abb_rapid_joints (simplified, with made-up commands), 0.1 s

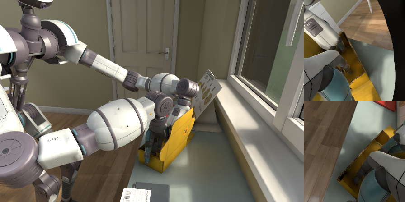R joints 83 30 -62 93 65 -94 -29, 699 -101 836, -7 -50 -86, 11 86 -50, 32, tips 21 19 152, 23 87 153, 9 55 88. L joints 79 25 -49 77 77 -93 -70, 765 91 833, 7 17 -98, 32 93 18, 82, tips 22 14 152, 22 -121 155, 8 -55 93. Torso joints 449. Base. Camera 858 -682 1346, -24 89 -39, 96 27 1
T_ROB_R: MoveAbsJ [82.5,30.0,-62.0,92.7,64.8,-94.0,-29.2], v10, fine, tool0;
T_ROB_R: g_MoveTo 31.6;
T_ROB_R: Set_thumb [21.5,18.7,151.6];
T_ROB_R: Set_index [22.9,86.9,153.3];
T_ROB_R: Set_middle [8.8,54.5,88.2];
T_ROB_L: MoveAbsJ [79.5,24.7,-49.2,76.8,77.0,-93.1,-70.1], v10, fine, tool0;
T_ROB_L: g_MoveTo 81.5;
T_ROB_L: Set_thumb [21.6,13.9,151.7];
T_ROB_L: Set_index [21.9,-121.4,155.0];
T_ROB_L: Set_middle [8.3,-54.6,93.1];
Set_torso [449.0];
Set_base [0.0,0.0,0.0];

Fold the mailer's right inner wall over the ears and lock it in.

T_ROB_R: MoveAbsJ [82.9,31.0,-61.0,93.7,64.4,-96.3,-23.0], v100, fine, tool0;
T_ROB_R: g_MoveTo 31.9;
T_ROB_R: Set_thumb [21.5,16.7,152.6];
T_ROB_R: Set_index [22.9,83.9,154.3];
T_ROB_R: Set_middle [8.8,54.6,87.6];
T_ROB_L: MoveAbsJ [79.6,24.5,-51.2,76.8,73.6,-92.5,-69.0], v80, fine, tool0;
T_ROB_L: g_MoveTo 67.0;
T_ROB_L: Set_thumb [21.5,14.1,152.1];
T_ROB_L: Set_index [21.8,-111.8,156.8];
T_ROB_L: Set_middle [8.4,-54.6,93.0];
Set_base [0.1,0.0,0.0];
